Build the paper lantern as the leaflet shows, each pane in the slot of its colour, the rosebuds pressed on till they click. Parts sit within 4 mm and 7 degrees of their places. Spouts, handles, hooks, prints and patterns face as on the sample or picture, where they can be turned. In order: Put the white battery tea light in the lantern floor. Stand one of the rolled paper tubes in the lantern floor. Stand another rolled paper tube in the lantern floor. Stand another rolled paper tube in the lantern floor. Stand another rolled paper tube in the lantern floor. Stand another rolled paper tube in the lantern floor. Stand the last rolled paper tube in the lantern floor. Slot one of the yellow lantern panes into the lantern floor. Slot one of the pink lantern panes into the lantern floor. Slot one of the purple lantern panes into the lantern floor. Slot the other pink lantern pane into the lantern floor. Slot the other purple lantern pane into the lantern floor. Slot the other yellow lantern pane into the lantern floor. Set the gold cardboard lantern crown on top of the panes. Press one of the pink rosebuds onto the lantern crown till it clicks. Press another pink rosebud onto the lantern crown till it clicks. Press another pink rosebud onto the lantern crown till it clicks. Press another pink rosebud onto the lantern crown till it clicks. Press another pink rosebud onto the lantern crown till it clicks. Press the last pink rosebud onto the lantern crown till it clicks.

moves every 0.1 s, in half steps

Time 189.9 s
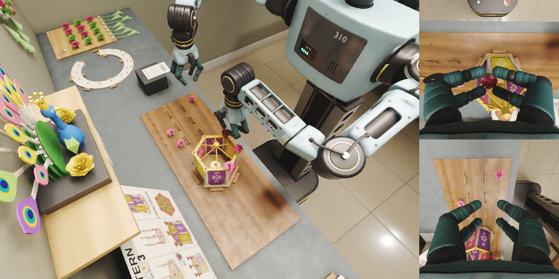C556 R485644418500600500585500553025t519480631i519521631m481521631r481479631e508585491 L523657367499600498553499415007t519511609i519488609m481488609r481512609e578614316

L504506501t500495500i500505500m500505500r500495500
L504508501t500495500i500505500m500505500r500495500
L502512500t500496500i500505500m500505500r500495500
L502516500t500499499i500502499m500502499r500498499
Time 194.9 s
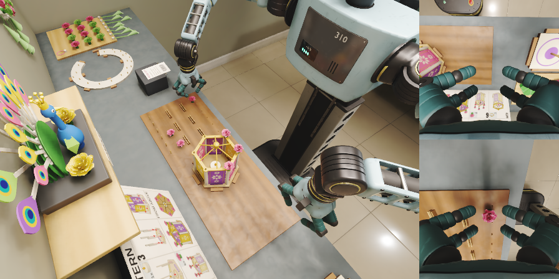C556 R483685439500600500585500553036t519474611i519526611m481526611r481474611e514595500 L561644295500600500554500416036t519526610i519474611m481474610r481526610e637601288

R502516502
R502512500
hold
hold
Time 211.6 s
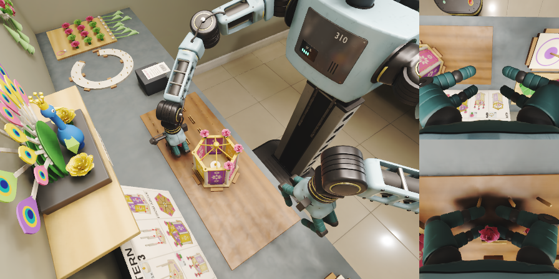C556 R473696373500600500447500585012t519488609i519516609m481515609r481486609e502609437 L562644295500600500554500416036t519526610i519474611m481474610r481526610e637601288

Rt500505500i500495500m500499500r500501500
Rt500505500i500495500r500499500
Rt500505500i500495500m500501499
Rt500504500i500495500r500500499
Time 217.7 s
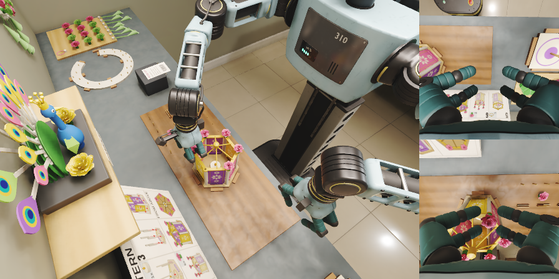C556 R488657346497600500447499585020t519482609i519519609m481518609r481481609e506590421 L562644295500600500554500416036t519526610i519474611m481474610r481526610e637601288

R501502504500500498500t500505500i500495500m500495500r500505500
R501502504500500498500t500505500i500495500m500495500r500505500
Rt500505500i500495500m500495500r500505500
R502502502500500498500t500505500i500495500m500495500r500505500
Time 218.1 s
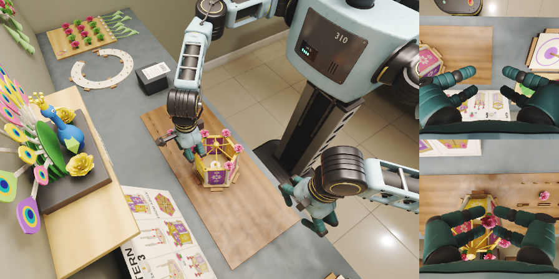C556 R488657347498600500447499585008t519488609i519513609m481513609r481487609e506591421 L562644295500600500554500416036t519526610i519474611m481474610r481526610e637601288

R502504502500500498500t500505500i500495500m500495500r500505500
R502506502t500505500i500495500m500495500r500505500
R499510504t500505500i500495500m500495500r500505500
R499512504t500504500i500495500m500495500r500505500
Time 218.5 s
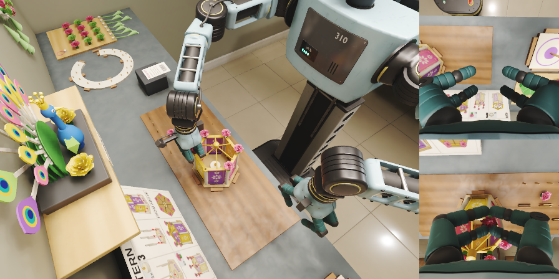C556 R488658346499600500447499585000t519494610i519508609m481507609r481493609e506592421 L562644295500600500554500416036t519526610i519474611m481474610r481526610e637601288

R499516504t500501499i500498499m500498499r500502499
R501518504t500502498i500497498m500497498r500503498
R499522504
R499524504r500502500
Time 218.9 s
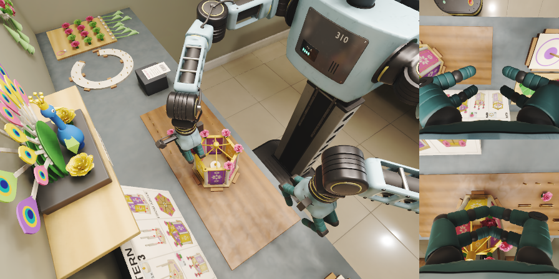C556 R488660347499600500447500585000t519494609i519507609m481506606r481494606e507592420 L562644295500600500554500416036t519526610i519474611m481474610r481526610e637601288

Rm500498501r500502501
hold
R502508502r500501502
R502496502m500499502
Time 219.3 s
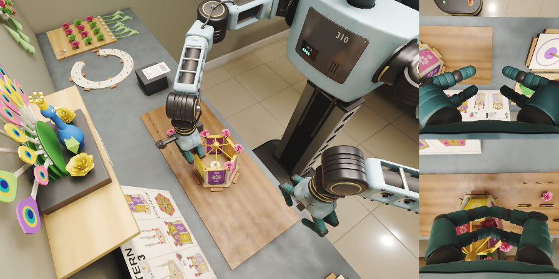C556 R488660347500600500447500585000t519494609i519507609m481506606r481494605e507593420 L562644295500600500554500416036t519526610i519474611m481474610r481526610e637601288

R502486502
R502476502
R503478505
hold
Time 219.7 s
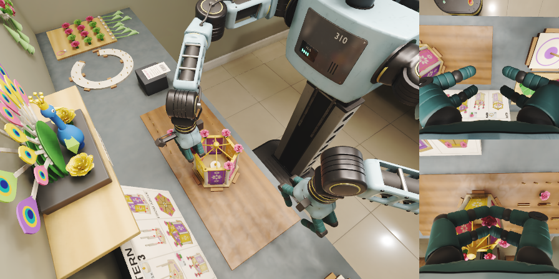C556 R489657347499600500447499585000t519494609i519507609m481507608r481494608e506591421 L562644295500600500554500416036t519526610i519474611m481474610r481526610e637601288

R501494504i500498498
Rt500501499
hold
R502496502i500499499
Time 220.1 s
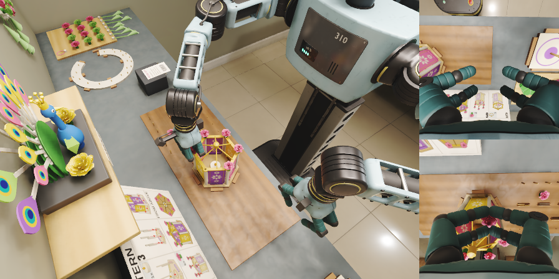C556 R488657347499600500447499585000t519494609i519507609m481507608r481494608e506591421 L562644295500600500554500416036t519526610i519474611m481474610r481526610e637601288

R501484504t500496501i500504501m500504501r500496501
R499472508500496500500t500486502i500513502m500513503r500486503
R491472521500486498500t500481502i500519502m500519503r500481503
R480484537500474498500t500484500i500516501m500516501r500484501
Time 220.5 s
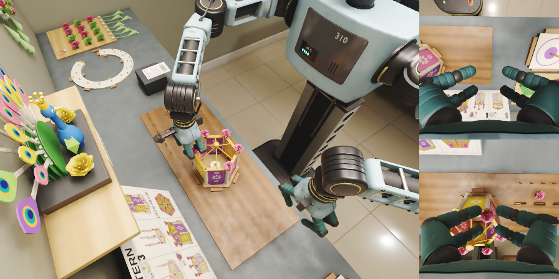C556 R488653348500600500443500582025t519479611i519520611m481520611r481480611e506589422 L562644295500600500554500416036t519526610i519474611m481474610r481526610e637601288

R472504550500464500500t500491500r500490500
R467524558500456500500
R467540560500454500500t500499500i500501500r500499500
R466548562500454498500
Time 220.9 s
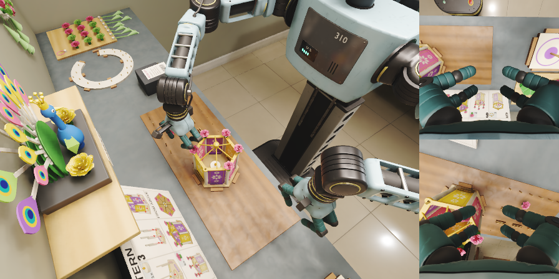C556 R482657357500600500424500565036t519474611i519526611m481526611r481474611e502590430 L562644295500600500554500416036t519526610i519474611m481474610r481526610e637601288

R467552560500454498500
R466554562500454500500
R466556562500454500500e490518537
R468556562500454500500
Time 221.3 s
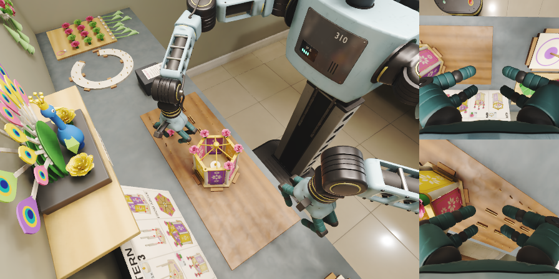C556 R476667368500600500409500541036t519474611i519526611m481526611r481474611e499594438 L562644295500600500554500416036t519526610i519474611m481474610r481526610e637601288

R467556560500454500500
R467558560500452500500
R467558560500452500500
R467560560500454500500
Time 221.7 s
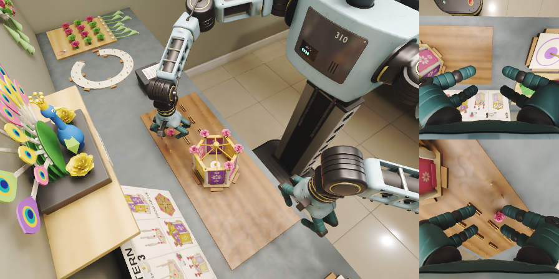C556 R469677378501600500401501513036t519474611i519526611m481526611r481474611e498598444 L562644295500600500554500416036t519526610i519474611m481474610r481526610e637601288

R472556550498462500500
R480550539500472500500
R490542523500482500500
R496532512
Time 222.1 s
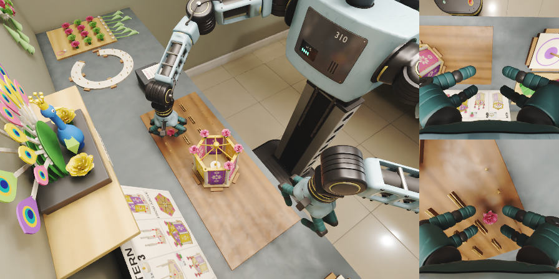C556 R466685384501600500400501498036t519474611i519526611m481526611r481474611e499602447 L562644295500600500554500416036t519526610i519474611m481474610r481526610e637601288

R499520504
hold
hold
hold
R502510502
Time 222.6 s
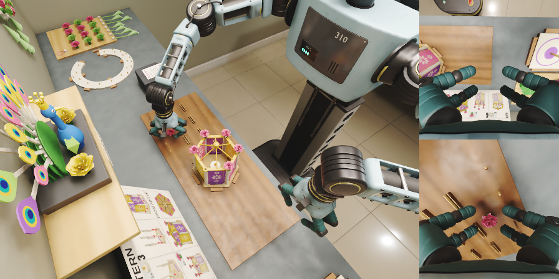C556 R466688384501600500400501496036t519474611i519526611m481526611r481474611e499604447 L562644295500600500554500416036t519526610i519474611m481474610r481526610e637601288

R502520502
R502532502
R502538502
R502534502
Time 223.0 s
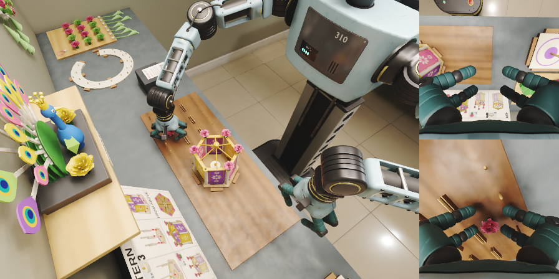C556 R466693384501600500400501496036t519474611i519526611m481526611r481474611e500606445 L562644295500600500554500416036t519526610i519474611m481474610r481526610e637601288

R502526502
hold
hold
hold
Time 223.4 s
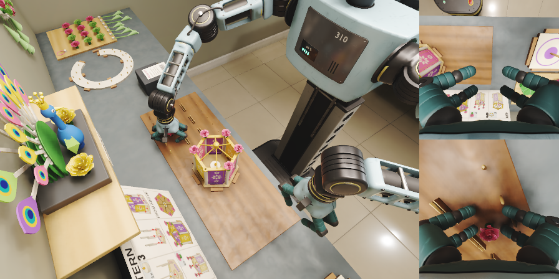C556 R466696384501600500400501496036t519474611i519526610m481526610r481474611e500608444 L562644295500600500554500416036t519526610i519474611m481474610r481526610e637601288

hold
Rt500503499i500496499m500496499r500503499
hold
Rt500503499
Rt500504499i500496499m500494499r500503499
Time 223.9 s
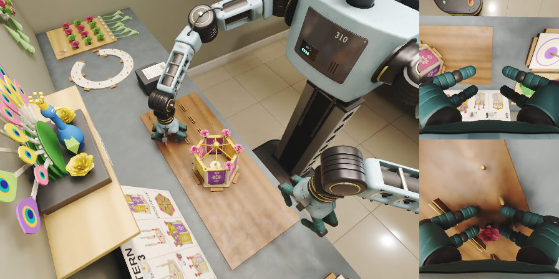C556 R466696384501600500400501496030t519477610i519523609m481523609r481476610e500608444 L562644295500600500554500416036t519526610i519474611m481474610r481526610e637601288

Rt500506499i500495499r500506499
Ri500495500m500495500
Rt500505500i500495500m500495500r500505500
Rt500505500i500495500m500495500r500505500
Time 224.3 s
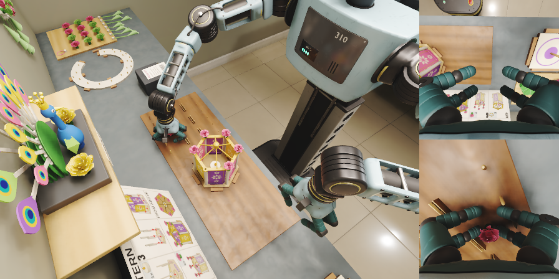C556 R466696384501600500400501496018t519483609i519517609m481517609r481482609e500608444 L562644295500600500554500416036t519526610i519474611m481474610r481526610e637601288

Rt500505500i500495500m500495500r500505500
Rt500505500i500495500m500495500r500505500
Rt500505500i500495500m500495500r500505500
Rt500505500i500495500m500501500r500499500
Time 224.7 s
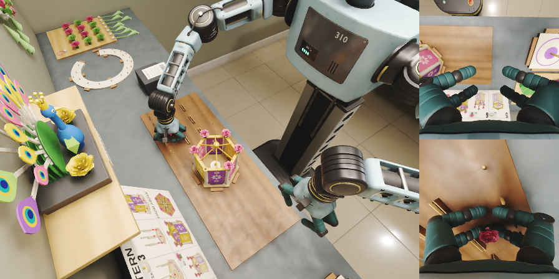C556 R466696384501600500400501496005t519490609i519512609m481513610r481485610e500608444 L562644295500600500554500416036t519526610i519474611m481474610r481526610e637601288

Rt500505500i500495500m500501499r500499499
Rt500505500i500495500m500501499
Rt500504500i500495500
Rt500500499i500500499m500498499r500502499
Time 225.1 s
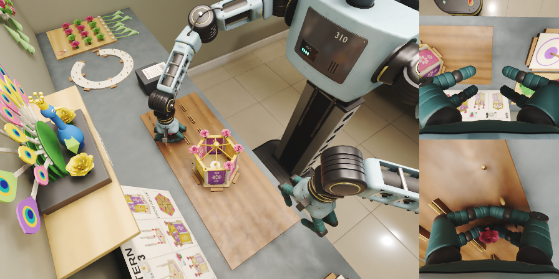C556 R466696384501600500400501496000t519494609i519507609m481514609r481484609e500608444 L562644295500600500554500416036t519526610i519474611m481474610r481526610e637601288

R502492502t500501498i500498497m500496498r500504498
R502478502t500502497i500495496m500494496r500507496
R502450502t500503497i500495496m500494496
R502418500t500503498
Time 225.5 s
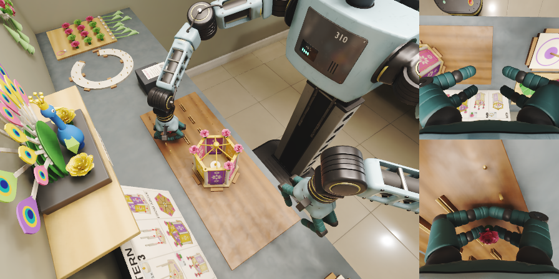C556 R466691384501600500400501496000t519494607i519506608m481512608r481486608e500606445 L562644295500600500554500416036t519526610i519474611m481474610r481526610e637601288

R509394493
R517380480500502500500
R528382462500504500500
R542392440500506500500t500500501i500500501m500499500r500501500
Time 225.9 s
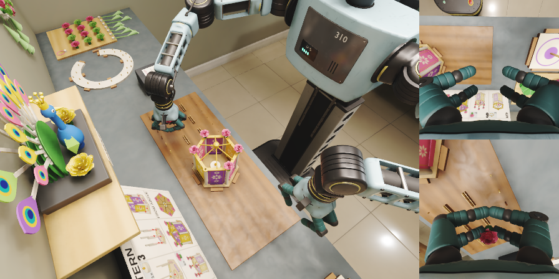C556 R469671380500600500400500498000t519495608i519506607m481512608r481487608e498597449 L562644295500600500554500416036t519526610i519474611m481474610r481526610e637601288

R555410419500508500500t500499500i500501500
R563428406500510500500t500499500
R568446397500510500500e517476414
R571458393500510500500t500501500i500498499m500498499r500502499
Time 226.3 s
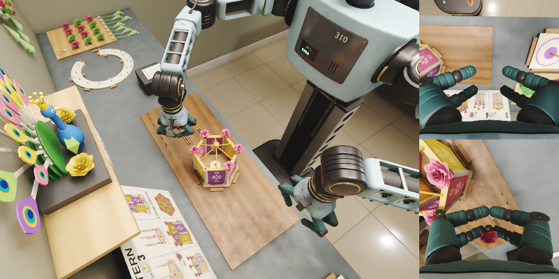C556 R479659363500600500400500503000t519493608i519508608m481512608r481486609e499591438 L562644295500600500554500416036t519526610i519474611m481474610r481526610e637601288

R573468392500510500500t500503498i500495497m500495497r500505497
R573470394500510500500
R571476395498510500500t500502499i500497498m500497498r500503498
R568480399498510502500t500500501i500500501m500500499r500500499
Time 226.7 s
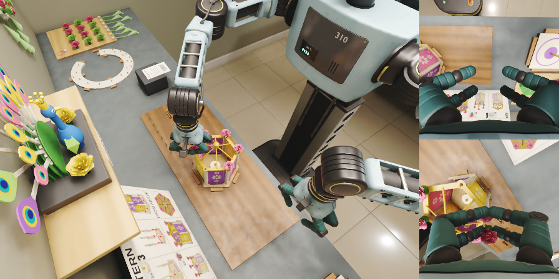C556 R492654344500600500400500510000t519494608i519506608m481512608r481487608e506590421 L562644295500600500554500416036t519526610i519474611m481474610r481526610e637601288

R562494408498508502500i500500501
R555508419498508502500i500500499m500499500
R541522442t500501499i500499499m500499500
R523530467i500499499r500501500
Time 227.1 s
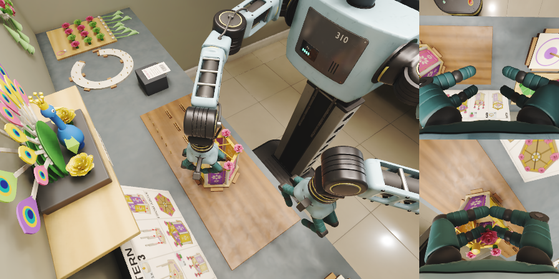C556 R501656330500600500401500514000t519494609i519507608m481512608r481486608e518592405 L562644295500600500554500416036t519526610i519474611m481474610r481526610e637601288

R510528487
R502518500
hold
hold
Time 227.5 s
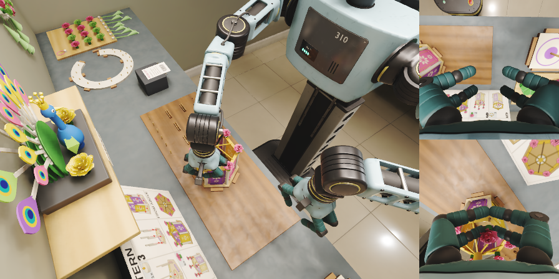C556 R501659329499600500401500514000t519494608i519507608m481512608r481486609e521594403 L562644295500600500554500416036t519526610i519474611m481474610r481526610e637601288

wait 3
Rr500502499
hold
hold
R499508504504500499500
R499516504509500495500
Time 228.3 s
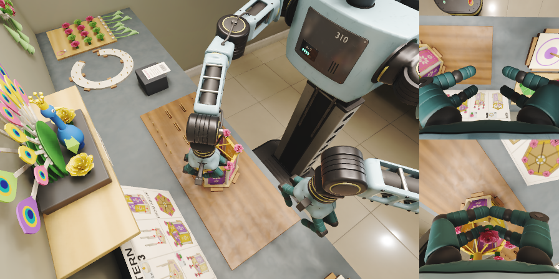C556 R501659329499600500401499514000t519494608i519507608m481513609r481486609e521595403 L562644295500600500554500416036t519526610i519474611m481474610r481526610e637601288

R499520504509500495500
R501520504
R503516507
R503514507
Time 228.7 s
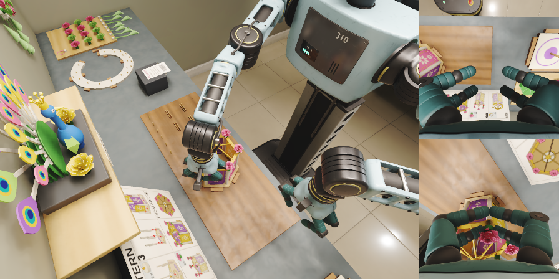C556 R501663329502600504401501514000t519494608i519507608m481513609r481486609e530598397 L562644295500600500554500416036t519526610i519474611m481474610r481526610e637601288

hold
R501502506
hold
hold
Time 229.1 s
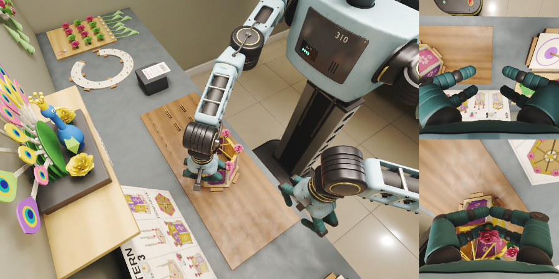C556 R501664329502600504401501514000t519494608i519507608m481513609r481486609e530599397 L562644295500600500554500416036t519526610i519474611m481474610r481526610e637601288

hold
hold
hold
Rt500499500i500501500m500499499r500501499
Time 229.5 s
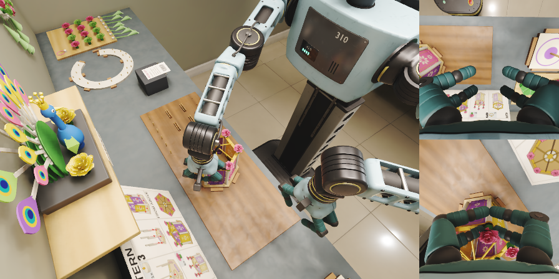C556 R501664329502600504401501514000t519494608i519507608m481513609r481486609e530599397 L562644295500600500554500416036t519526610i519474611m481474610r481526610e637601288

Rt500491501i500508501m500505500r500496500
Rt500484502i500515502m500510501r500491501
Rt500484501i500516501m500512501r500490501
Rt500489501
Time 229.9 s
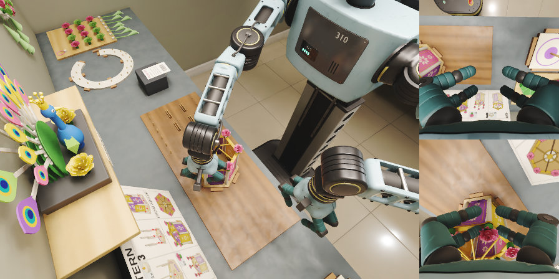C556 R501664329502600504401501514023t519480610i519519610m481521610r481479609e530599397 L562644295500600500554500416036t519526610i519474611m481474610r481526610e637601288

Rt500495500
Ri500503500m500502500
hold
R503494507
R503488507
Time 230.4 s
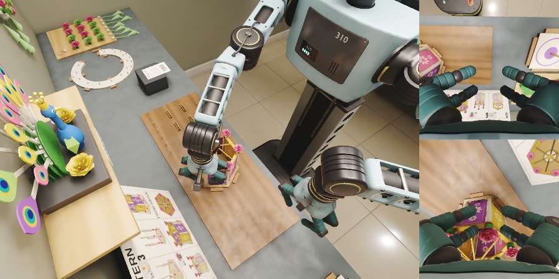C556 R501664329502600504401501514034t519475610i519525610m481526610r481475610e530598397 L562644295500600500554500416036t519526610i519474611m481474610r481526610e637601288

R503476507
R503462507
R503456507
R503462505
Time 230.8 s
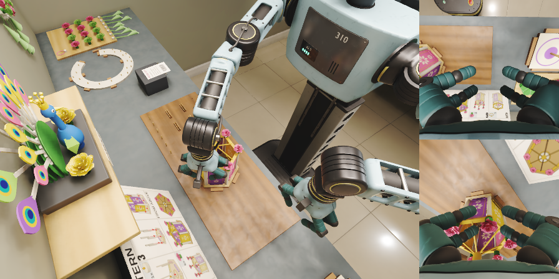C556 R501659329501600504401501514034t519475610i519525610m481526610r481475610e527595398 L562644295500600500554500416036t519526610i519474611m481474610r481526610e637601288

R503474507
hold
R501494506
hold
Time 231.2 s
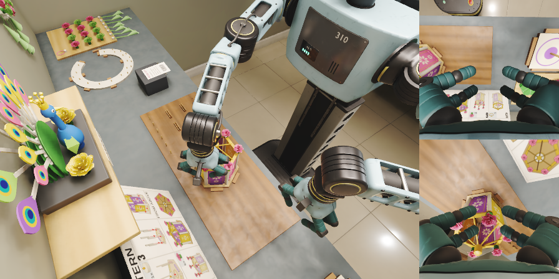C556 R501656329502600504401501514034t519475610i519525610m481526610r481475610e526594399 L562644295500600500554500416036t519526610i519474611m481474610r481526610e637601288

hold
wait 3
R503500507
hold
hold
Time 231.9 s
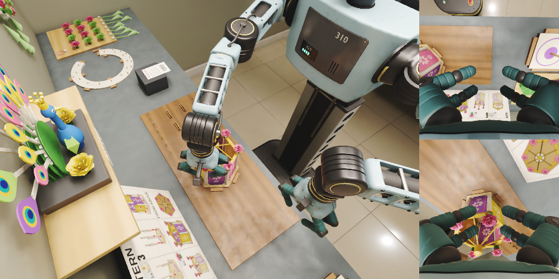C556 R501656329502600504401501514034t519475610i519525610m481526610r481475610e526594399 L562644295500600500554500416036t519526610i519474611m481474610r481526610e637601288

hold
Rt500503499i500496499m500496499r500504499
R503500507
R503502507498500502500t500503499i500496499m500496499r500504499
Rt500506500i500495500m500495500r500505500
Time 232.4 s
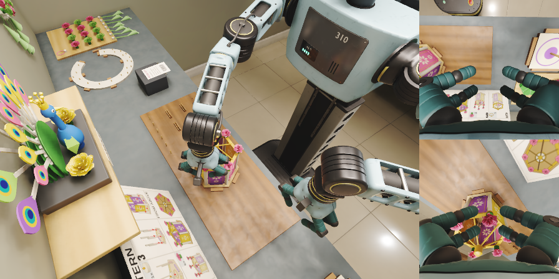C556 R501656329501600504401501514028t519478609i519522609m481522609r481478609e525594400 L562644295500600500554500416036t519526610i519474611m481474610r481526610e637601288

R501502504496500501500t500505500i500495500m500495500r500505500
Rt500505500i500495500m500495500r500505500
Rt500505500i500495500m500495500r500505500
R503500505498500500500t500505500i500495500m500495500r500505500
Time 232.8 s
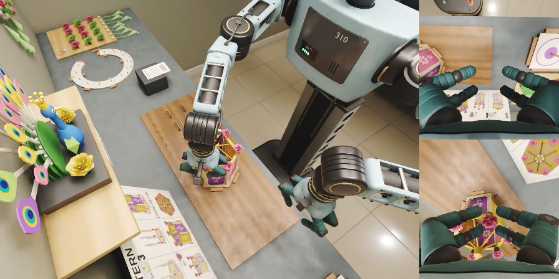C556 R501657329501600502401500514016t519484609i519517609m481517609r481484609e523594401 L562644295500600500554500416036t519526610i519474611m481474610r481526610e637601288

R503502507498500502500t500505500i500495500m500495500r500505500
Rt500505500i500495500m500495500r500505500
R501502506498500502500t500505500i500495500m500495500r500505500
R501504504t500505500i500495500m500495500r500505500
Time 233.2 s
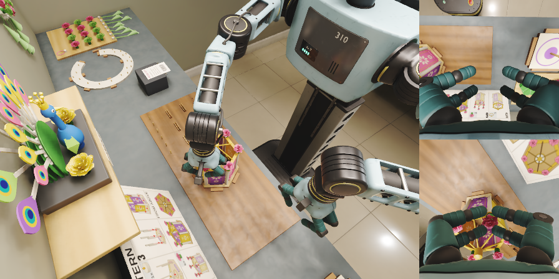C556 R501657329500600501401500514004t519490609i519511609m481511609r481490609e522594402 L562644295500600500554500416036t519526610i519474611m481474610r481526610e637601288

R501508504498500500500t500505500i500495500m500495500r500505500
R501514504t500504500i500495500m500495500r500505500
R501516504t500501499i500498499m500498499r500502499
R501516504t500502498i500497498m500497498r500503498
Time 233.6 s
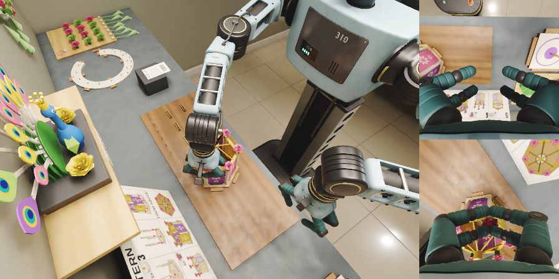C556 R501659329500600501401500514000t519494610i519507610m481507609r481493609e522594403 L562644295500600500554500416036t519526610i519474611m481474610r481526610e637601288

R501522504
R501522504
Rm500498501
R499518504
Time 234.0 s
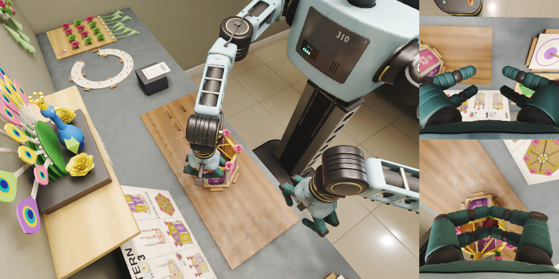C556 R501660329500600501401500514000t519494609i519507609m481507605r481494606e523595402 L562644295500600500554500416036t519526610i519474611m481474610r481526610e637601288

R499506504
R499494504
R499484504
R501476504i500498498
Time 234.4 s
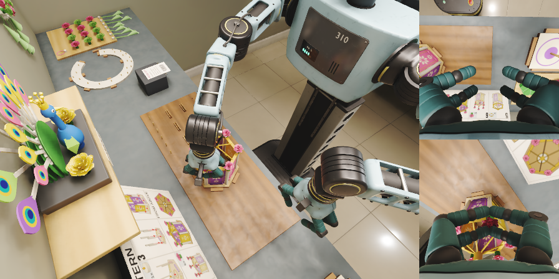C556 R501659329500600501401500514000t519494609i519507609m481506608r481494608e522595402 L561644295500600500554500416036t519526610i519474611m481474610r481526610e637601288

R501476506
Rr500502499
R503494505t500501499
hold
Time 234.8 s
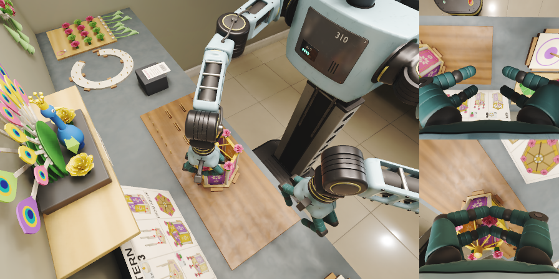C556 R501656329500600501401500514000t519494609i519507609m481507609r481494609e521593403 L562644295500600500554500416036t519526610i519474611m481474610r481526610e637601288

hold
hold
Ri500499499
R501494506t500498502i500501502m500501502r500499502
R501488506t500487511i500514512m500513512r500489509
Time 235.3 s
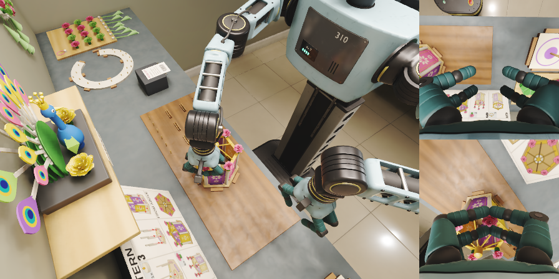C556 R501656329500600501401500514000t519494609i519507609m481507609r481494609e521593403 L562644295500600500554500416036t519526610i519474611m481474610r481526610e637601288

R495482517t500472518i500530519m500530519r500470519
R488480537t500469516i500534517m500534517r500466518
R478480565t500478508
R468480592t500487503r500485503
